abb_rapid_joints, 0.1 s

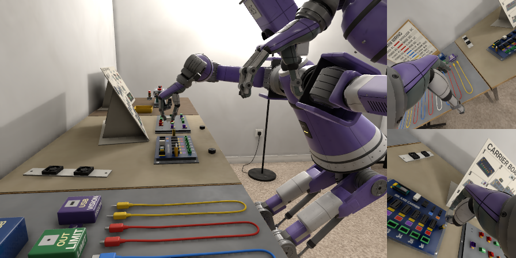R joints 128 43 -84 116 -120 86 -107, 551 -104 102, 0 0 -100, 100 -1 0, 6, tips 15 32 124, 16 61 126, 6 45 63, -10 42 56. L joints 148 97 -61 127 100 -100 31, 348 367 259, 0 0 -100, -100 0 0, 96, tips 15 12 123, 21 -106 124, 4 -106 125, -13 -107 122. Torso joints 280. Base. Camera 567 865 317, -11 -96 -26, -99 11 1
T_ROB_R: MoveAbsJ [128.1,42.9,-83.6,116.1,-119.9,86.0,-106.6], vmax, fine, tool0;
T_ROB_R: g_MoveTo 5.7;
T_ROB_R: Set_thumb [15.2,32.2,124.3];
T_ROB_R: Set_index [15.8,61.3,125.9];
T_ROB_R: Set_middle [6.5,44.6,63.1];
T_ROB_R: Set_ring [-9.8,42.3,56.0];
T_ROB_L: MoveAbsJ [148.1,97.0,-61.5,127.2,100.1,-100.4,31.4], vmax, fine, tool0;
T_ROB_L: g_MoveTo 96.0;
T_ROB_L: Set_thumb [15.1,12.3,123.0];
T_ROB_L: Set_index [21.1,-105.7,124.2];
T_ROB_L: Set_middle [3.9,-106.4,125.1];
T_ROB_L: Set_ring [-12.5,-106.9,121.5];
Set_torso [280.0];
Set_base [0.0,0.0,0.0];

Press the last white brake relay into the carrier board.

T_ROB_R: MoveAbsJ [127.2,33.6,-84.8,109.6,-122.7,86.2,-104.2], vmax, fine, tool0;
T_ROB_R: g_MoveTo 0.0;
T_ROB_R: Set_thumb [16.1,43.7,120.9];
T_ROB_R: Set_index [17.4,49.4,122.4];
T_ROB_R: Set_middle [6.5,44.6,62.9];
T_ROB_R: Set_ring [-9.8,42.0,56.2];
T_ROB_L: MoveAbsJ [148.2,97.0,-61.4,127.2,100.2,-100.5,31.4], vmax, fine, tool0;
T_ROB_L: Set_thumb [15.1,12.0,123.1];
T_ROB_L: Set_middle [4.0,-106.5,125.0];
Set_base [0.0,-0.2,0.0];
